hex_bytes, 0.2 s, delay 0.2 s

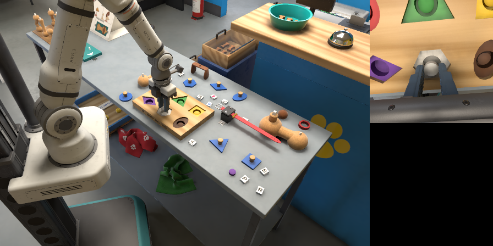R -86 759 861, 0 100 0, 72 0 -70, 23. Base. Camera 814, 0 70 71, 100 0 0

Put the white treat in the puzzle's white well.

8017FC84C800800800D37800800800
